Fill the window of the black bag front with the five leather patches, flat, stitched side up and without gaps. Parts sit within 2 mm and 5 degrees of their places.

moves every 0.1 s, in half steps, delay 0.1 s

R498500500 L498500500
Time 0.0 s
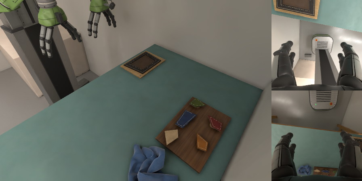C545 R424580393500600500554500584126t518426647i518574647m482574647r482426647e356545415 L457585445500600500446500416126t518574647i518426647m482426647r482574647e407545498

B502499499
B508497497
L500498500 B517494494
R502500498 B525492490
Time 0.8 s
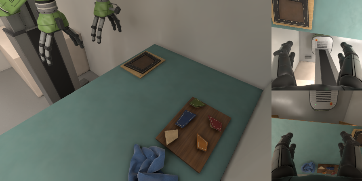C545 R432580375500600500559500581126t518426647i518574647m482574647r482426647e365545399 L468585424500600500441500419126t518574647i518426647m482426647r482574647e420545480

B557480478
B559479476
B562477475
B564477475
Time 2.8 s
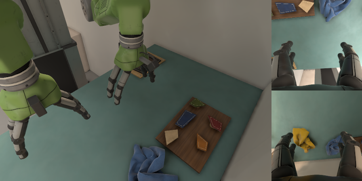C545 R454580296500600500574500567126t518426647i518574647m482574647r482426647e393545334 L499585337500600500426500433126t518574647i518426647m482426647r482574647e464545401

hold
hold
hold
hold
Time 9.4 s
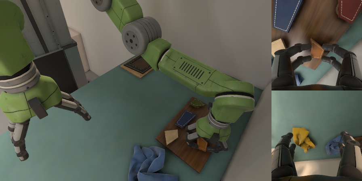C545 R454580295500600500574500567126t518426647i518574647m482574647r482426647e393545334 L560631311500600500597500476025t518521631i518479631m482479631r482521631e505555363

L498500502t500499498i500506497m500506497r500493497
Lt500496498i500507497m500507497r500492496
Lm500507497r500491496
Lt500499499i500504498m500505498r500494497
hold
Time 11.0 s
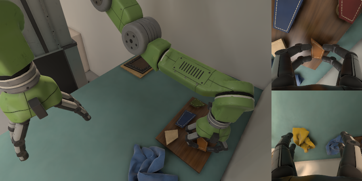C545 R454580295500600500574500567126t518426647i518574647m482574647r482426647e393545334 L560630312500600500597500476025t518521630i518480630m482479630r482522631e504555364

L493460545500488500500
L493474575500482500500t500498499i500505498
L495490595500478500500m500506497r500492497
L498498607500474502500t500497499i500506497m500507497r500491496
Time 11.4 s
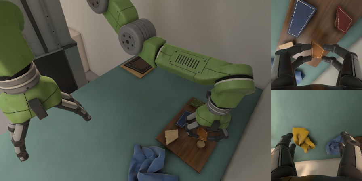C545 R454580295500600500574500567126t518426647i518574647m482574647r482426647e393545334 L560623322500600500599500485025t518521630i518480630m482479630r482522631e499561373

L501500609500474502500
L503500608500474502500
L505500608502474502500
L504500606502474500500
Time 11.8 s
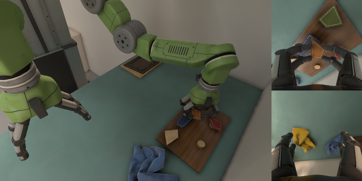C545 R454580295500600500574500567126t518426647i518574647m482574647r482426647e393545334 L560623344500600499600500503025t519521630i518480630m482480630r482522631e493565385

L502500606502474500500
L501500609500474500500
L499498609500474500500
L494500607502474502500
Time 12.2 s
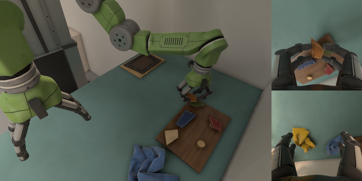C545 R454580295500600500574500567126t518426647i518574647m482574647r482426647e393545334 L561623366500600499598500521025t519521630i518480630m482480630r482522631e488568394

L490500606502474502500
L484500605502474500500
L478498603500474500500
L467498600500476500500
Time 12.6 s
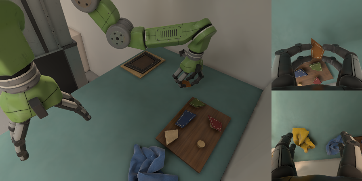C545 R454580295500600500574500567126t518426647i518574647m482574647r482426647e393545334 L559623388500600499592501539025t519521630i518480630m482480630r482522631e482569400

L457498596502476502500
L446500591502474502500
L437500584502474500500
L426500577502474500500
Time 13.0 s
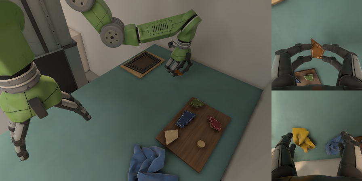C545 R454580295500600500574500567126t518426647i518574647m482574647r482426647e393545333 L550623407500600498583501555025t519521630i518480630m482480630r482522631e472570403

L417498568500474502500
L410498559500474502500
L407500551500476502500
L402506544502476502500
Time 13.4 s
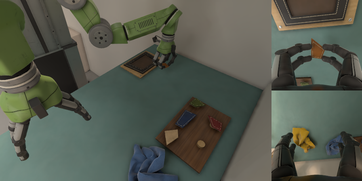C545 R454580295500600500574500567126t518426647i518574647m482574647r482426647e393545333 L533623421500600498572501569025t519521630i518480630m482480630r482522631e458570400

L401512536502474502500
L408518525500476502500
L421520517500480502500
L441518511500486502500
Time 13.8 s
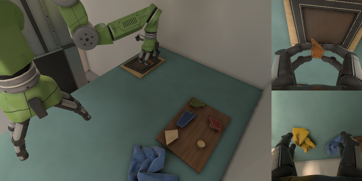C545 R454580295500600500574500567126t518426647i518574647m482574647r482426647e393545333 L514626427500600497559502581025t519521630i518480630m482479630r482522631e446569391

L461512507502492502500
L480506504502496502500
hold
L498500502
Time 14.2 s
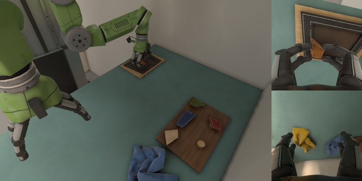C545 R454580295500600500574500567126t518426647i518574647m482574647r482426647e393545334 L507628429500600498554502584025t519521630i518480630m482479630r482522631e443568388

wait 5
L500500500
hold
hold
L500500500
hold
L500502500
L502512502
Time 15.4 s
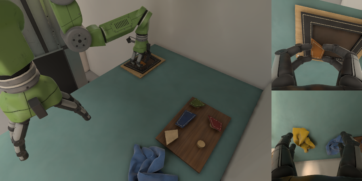C545 R454580295500600500574500567126t518426647i518574647m482574647r482426647e393545334 L507628429499600498554502584025t519521630i518480630m482479630r482522631e443568388

L504522504502498498500
L502518504
L500510502
L500506502
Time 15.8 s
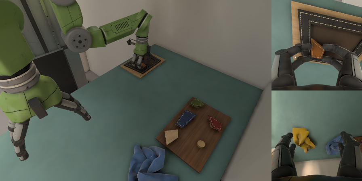C545 R454580295500600500574500567126t518426647i518574647m482574647r482426647e393545334 L508631429500600499554501584025t519521630i518480630m482479630r482522631e443569388

L500508500
L498508500
L498506500
L500502498
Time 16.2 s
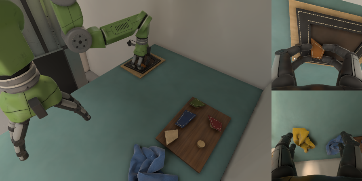C545 R454580295500600500574500567126t518426647i518574647m482574647r482426647e393545334 L508633429500600499554501584025t519521630i518480630m482479630r482522631e443569388

L500500496
L499500494
hold
L500500498
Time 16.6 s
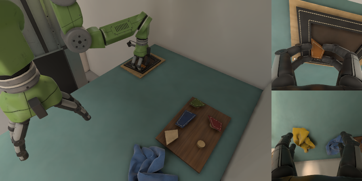C545 R454580295500600500574500567126t518426647i518574647m482574647r482426647e393545334 L508633428500600499554501584025t519521630i518480630m482479630r482522631e442569388

hold
Li500505498
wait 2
Lt500499499i500503499m500504498r500495498
Lt500499500i500501500m500501500r500499500
Lt500501500i500499500m500499500r500501500
Lt500502500i500498500m500498500r500502500
Li500497500m500497500
Lt500502500i500498500m500498500
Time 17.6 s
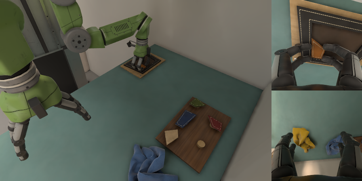C545 R454580295500600500574500567126t518426647i518574647m482574647r482426647e393545334 L508633428500600499554501584028t519523630i518479630m482478630r482523631e442569388

Li500498500
Lm500499500
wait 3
L498484500t500503501i500496501m500496500r500503500
L502470500
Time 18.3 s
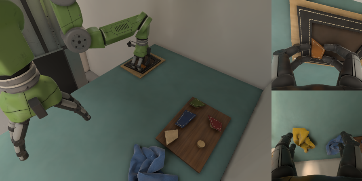C545 R454580295500600500574500567126t518426647i518574647m482574647r482426647e393545334 L508632428500600499554501584032t519524630i518477630m482476630r482524631e442569388

L520456496500498500500m500497500
L541452489500496500500i500498500
L566466480500492500500
L585488472500488502500
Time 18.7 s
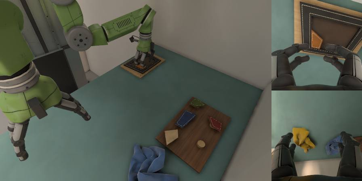C545 R454580295500600500574500567126t518426647i518574647m482574647r482426647e393545334 L516624426501600500551500586038t519527631i518473631m482473631r482527631e446569393

L595498465498486502500
L596500463498486500500
L594500457500486498500
L589500451500486498500
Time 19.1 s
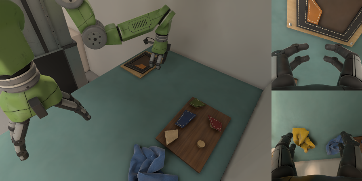C545 R454580295500600500574500567126t518426647i518574647m482574647r482426647e393545334 L535624418499600500542500591038t519527631i518473631m482473631r482527631e461572401

L582498444498486498500
L577498439498486498500
L570498431500486498500
L564498424500488498500
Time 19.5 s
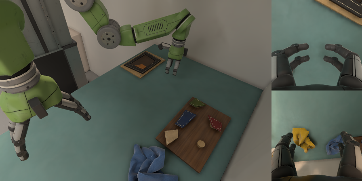C545 R454580295500600500574500567126t518426647i518574647m482574647r482426647e393545334 L552624405499600500533500594038t519527631i518473631m482473631r482527631e476572402

L555498417498488498500
L546498412498486498500
L539498407498486498500
L533500404500486498500
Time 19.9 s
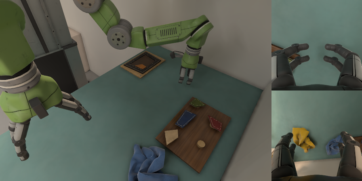C545 R454580295500600500574500567126t518426647i518574647m482574647r482426647e393545334 L563624387500600500524500597038t519527631i518473631m482473631r482527631e487570398

L525502402500486500500
L521502403498486498500
L516502412498488498500
L511502426498490498500
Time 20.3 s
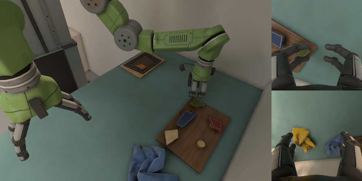C545 R454580295500600500574500567126t518426647i518574647m482574647r482426647e393545334 L568625368500600501515499599038t519527631i518473631m482473631r482527631e495568391

L508502447
L504500465498496500500
L498500484
L499498494
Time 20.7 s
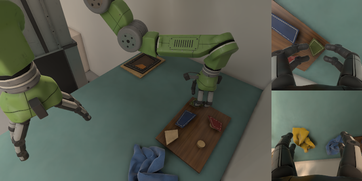C545 R454580295500600500574500567126t518426647i518574647m482574647r482426647e393545334 L569625359499600500511500599038t519527631i518473631m482473631r482527631e498567388

L498500500500500498500
hold
hold
hold
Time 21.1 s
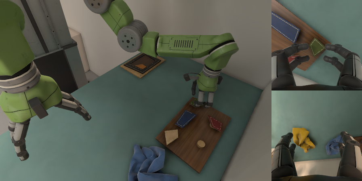C545 R454580295500600500574500567126t518426647i518574647m482574647r482426647e393545334 L569625359500600500511500599038t519527631i518473631m482473631r482527631e497567388

hold
hold
L496496500
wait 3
L498510500
L498520498
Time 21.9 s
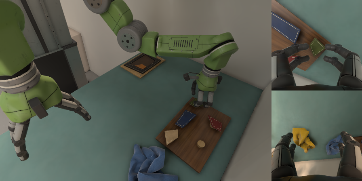C545 R454580295500600500574500567126t518426647i518574647m482574647r482426647e393545334 L569625359500600500511500599038t519527631i518473631m482473631r482527631e497567388

L496524498500502500500
L496522498
L498516500
L498508498
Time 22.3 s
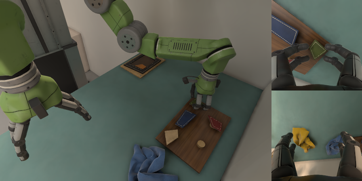C545 R454580295500600500574500567126t518426647i518574647m482574647r482426647e393545334 L569630359500600500512500599038t519527631i518473631m482473631r482527631e497568388

L498502500
hold
L498500502
hold
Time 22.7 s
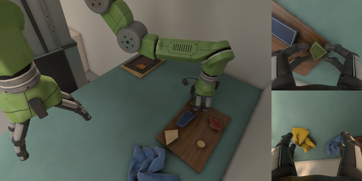C545 R454580295500600500574500567126t518426647i518574647m482574647r482426647e393545334 L569631359500600500512500599038t519527631i518473631m482473631r482527631e497568388

hold
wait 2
Lt500494500i500505500m500505500r500495500
hold
Li500505500m500505500r500495500
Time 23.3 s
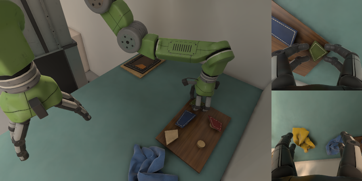C545 R454580295500600500574500567126t518426647i518574647m482574647r482426647e393545334 L569631359500600500512500599031t519523631i518476631m482476631r482524631e497568388

Lt500498500i500505500m500505500r500495500
Lt500499500i500505500m500505500r500495500
Lt500498499i500500499m500505500r500499499
Lt500501499i500502499m500501500r500498499
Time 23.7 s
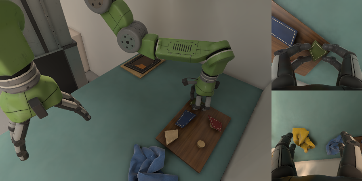C545 R454580295500600500574500567126t518426647i518574647m482574647r482426647e393545334 L569631359500600500512500599027t519521631i518478632m482480631r482522632e497568388

Lt500499498i500505497m500504498r500494497
Lt500497498i500509497m500507496r500491496
L498498500i500509496
Lt500497499i500508497m500506497
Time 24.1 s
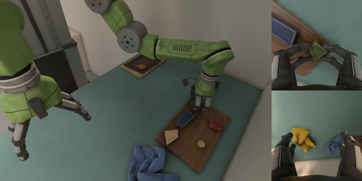C545 R454580295500600500574500567126t518426647i518574647m482574647r482426647e393545334 L569631359500600500512500599028t519521630i518478631m482480631r482522631e497568388

L498490500
L498478500
L495466513t500497498
L490462533
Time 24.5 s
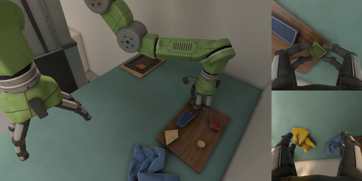C545 R454580295500600500574500567126t518426647i518574647m482574647r482426647e393545334 L569628359500600500512500599027t519521630i518478631m482480631r482522631e497567388

L483470562500498500500m500507497r500490496
L478484589500496500500i500509497
L472496606500496500500
L467500611500496500500
